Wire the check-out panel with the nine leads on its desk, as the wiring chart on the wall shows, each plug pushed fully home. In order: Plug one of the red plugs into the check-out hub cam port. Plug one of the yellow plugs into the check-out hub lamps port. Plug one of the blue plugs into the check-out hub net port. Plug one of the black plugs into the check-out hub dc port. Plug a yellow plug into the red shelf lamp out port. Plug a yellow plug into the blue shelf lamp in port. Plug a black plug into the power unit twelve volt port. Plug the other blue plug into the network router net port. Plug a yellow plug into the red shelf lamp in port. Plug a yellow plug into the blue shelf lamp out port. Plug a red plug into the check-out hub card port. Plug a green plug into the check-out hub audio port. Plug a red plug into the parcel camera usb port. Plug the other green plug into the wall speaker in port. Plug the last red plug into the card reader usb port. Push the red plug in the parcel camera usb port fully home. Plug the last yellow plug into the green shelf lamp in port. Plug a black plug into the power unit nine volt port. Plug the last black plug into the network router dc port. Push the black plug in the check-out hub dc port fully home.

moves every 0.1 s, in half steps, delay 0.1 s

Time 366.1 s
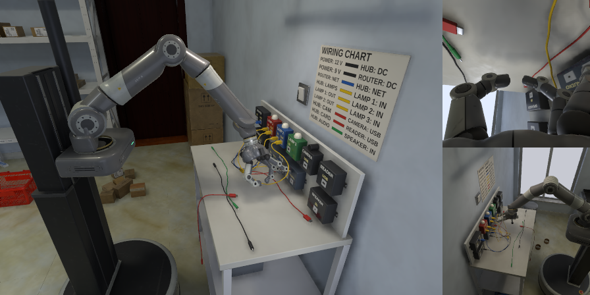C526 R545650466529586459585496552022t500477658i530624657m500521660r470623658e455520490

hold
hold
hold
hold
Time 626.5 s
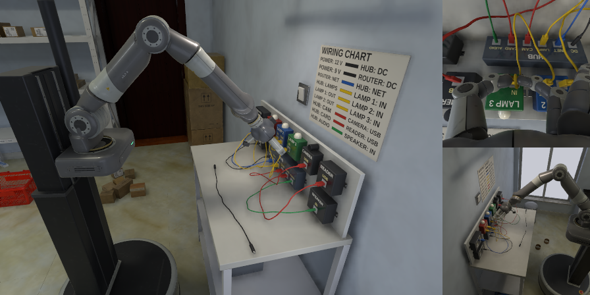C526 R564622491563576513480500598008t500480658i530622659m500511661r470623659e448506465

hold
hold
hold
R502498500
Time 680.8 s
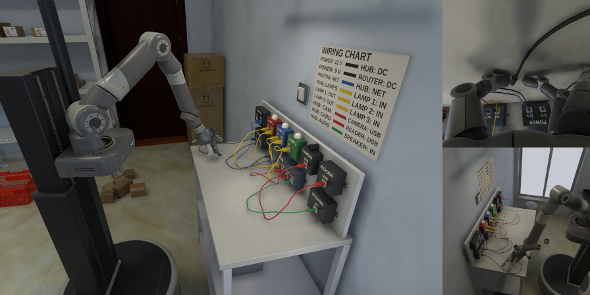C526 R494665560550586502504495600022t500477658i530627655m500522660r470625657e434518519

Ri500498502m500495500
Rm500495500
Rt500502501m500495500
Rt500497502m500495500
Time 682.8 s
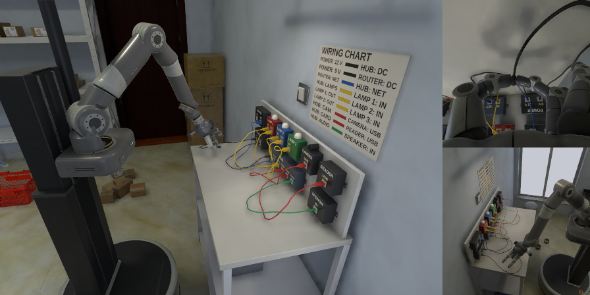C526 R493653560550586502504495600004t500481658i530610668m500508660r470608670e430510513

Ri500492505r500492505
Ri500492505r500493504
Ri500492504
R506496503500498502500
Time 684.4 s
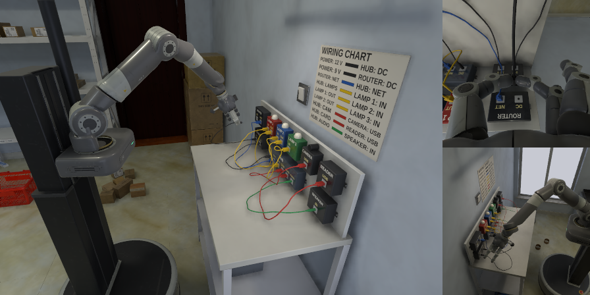C526 R524624584546588514480495598004t500481658i530595676m500508661r470595676e444515502

R555488523502496496500t500513492i500499501m500480487r500499501
R546504513502498496500t500515491i500499501m500478485
R531508508t500513492m500480487r500498501
R517504506i500499501m500481487
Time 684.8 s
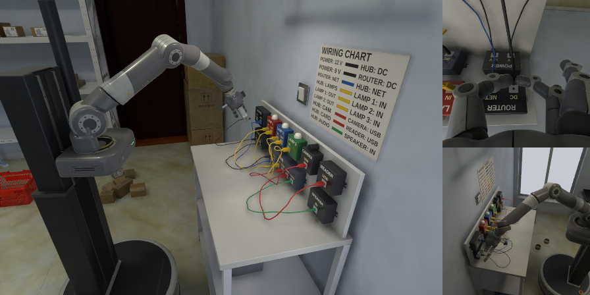C526 R535622589548587516476495597004t500481658i530595676m500508661r470595676e449522504

R510502503t500511493i500498501m500483489r500498500
Rt500509495m500487492r500499500
R502500500i500499500
Ri500501499r500501500
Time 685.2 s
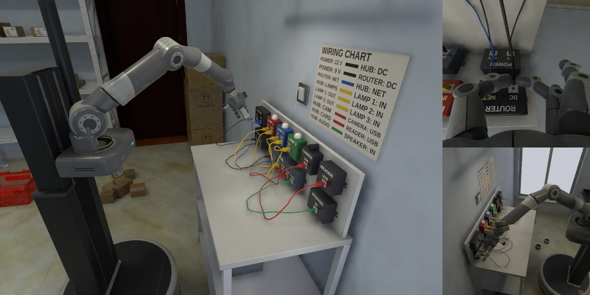C526 R537622590548586516476495597004t500481659i530593677m500508661r470593677e450524505

hold
hold
R508496501502502500500
R517494504502504498500
R519496504
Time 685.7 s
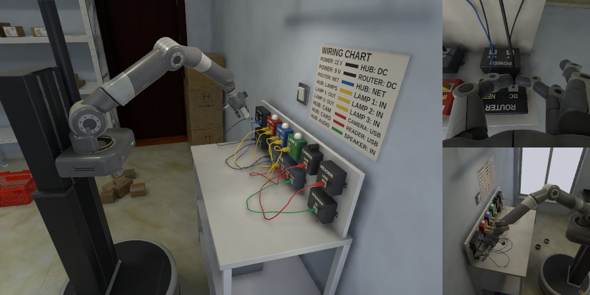C526 R539622590549586516477495597004t500481659i530594676m500508661r470594677e450525505

R515500504
R514500502
R512504503
R512502503
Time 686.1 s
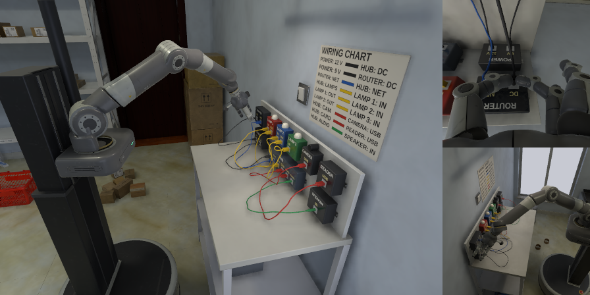C526 R542622591549586516478495597004t500481659i530594676m500508661r470594677e451527507

R512498503
hold
Rt500511494m500485491r500501500
Rt500512493m500483489
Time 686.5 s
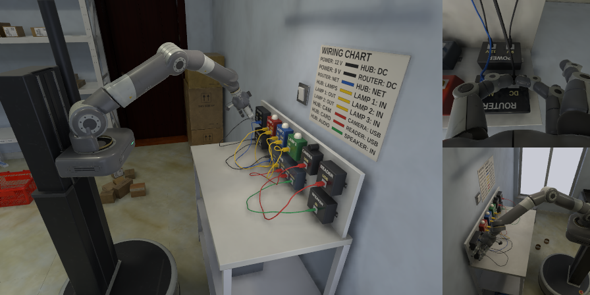C526 R544622591549586516478495597004t500481658i530594676m500508661r470594677e452529507

R504498500t500513492m500480487
R504498500502500498500t500516490m500477484
R504500500503500490500t500517489m500475482
R502500500504500479500
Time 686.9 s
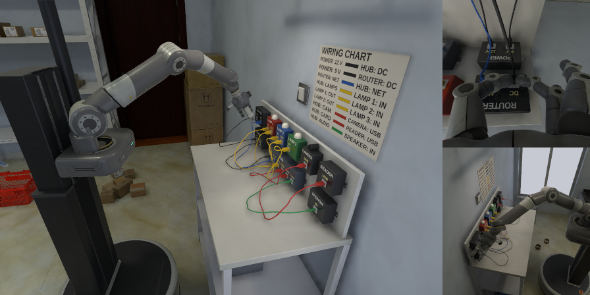C526 R544622591550585516478494597004t500481658i530594676m500508661r470595677e452529507

R502500500505502475500e473474511
R502500500507502475500
R504500498505500475500
R504500500505500475500
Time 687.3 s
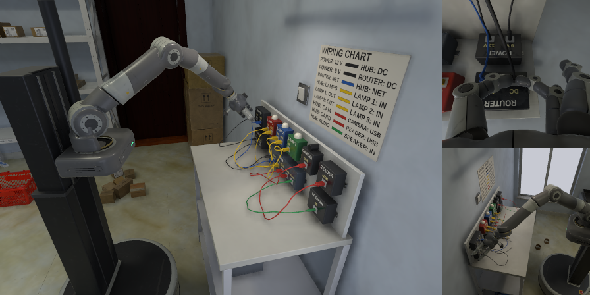C526 R544622591565574519478494597004t500481658i530594676m500508661r470595677e446524510

R504500500505502475500
R506502499505502477500
R508500501502502486500
R512498501
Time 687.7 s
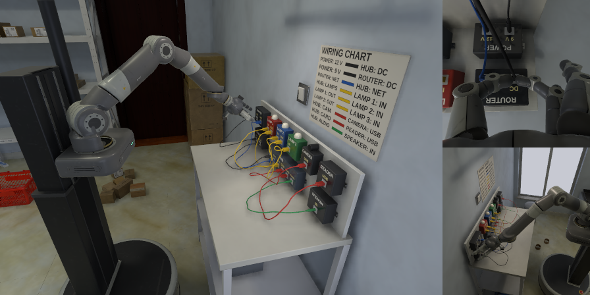C526 R544622591576561521478494597004t500482658i530594676m500508661r470595677e437521518

R516500498500500498500
R520502498
R522500499
R522500499
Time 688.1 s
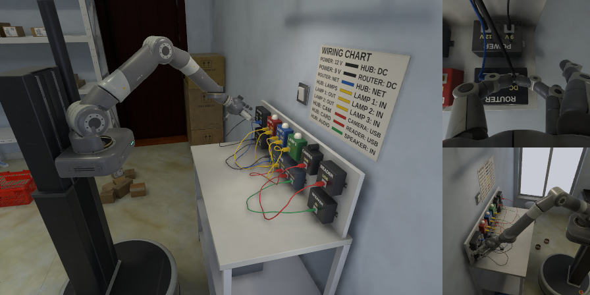C526 R545622592577560521478495597004t500482658i530594676m500509661r470595677e437522519

hold
R518500498
hold
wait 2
R510500499
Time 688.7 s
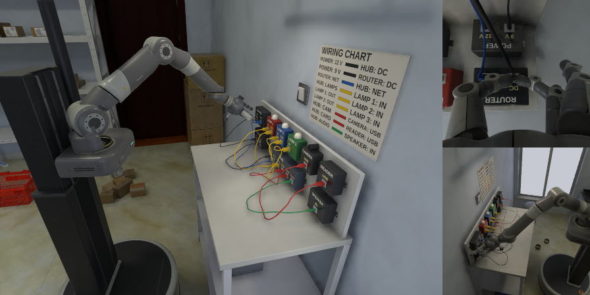C526 R545622592577560521478495597004t500482658i530594676m500509661r470595677e437523519

R502500500
R498500500
R496500498
hold
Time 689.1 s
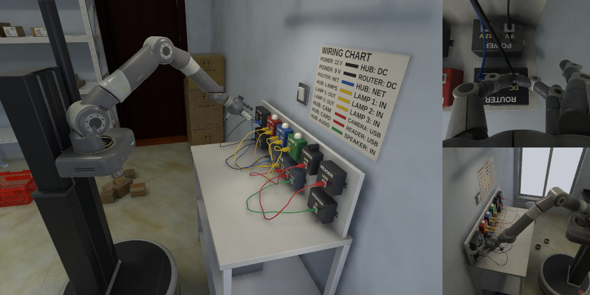C526 R545622592577560521478495597004t500482658i530594676m500509661r470595677e437522519

Rt500515491m500477484r500499500
Rt500516490m500475482
hold
Rt500513493m500481487
R498502500t500504498m500493496
R500502500t500499500m500501500
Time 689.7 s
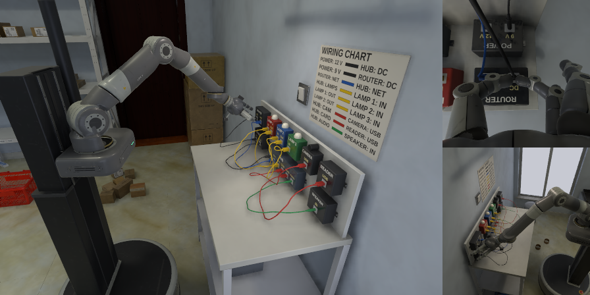C526 R545622592577560521478495597004t500482659i530594676m500508661r470594677e437522519

Rt500498500m500502500
R498498500t500496500m500504500
R494490499t500495500m500505500
R490480497500500502500t500492499i500514493m500512499r500515493
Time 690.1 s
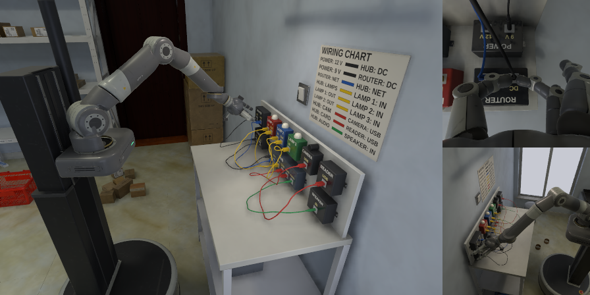C526 R545622592577560521478495597007t500480659i530594676m500510661r470594677e437522519

R485476494499500508500t500496499i500520489r500517491
R485476494497498512500t500499499r500517490
R487476494496496519500i500515490r500513491
R485474494495494525500t500502500i500512491r500513490
